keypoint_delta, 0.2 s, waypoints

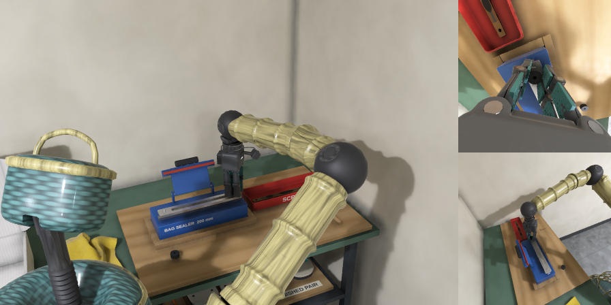R -12 824 1314, 0 100 1, -27 1 -96, 23. Camera 1777, -2 47 89, 100 3 0

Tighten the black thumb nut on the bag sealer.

R499499500494501477506500521
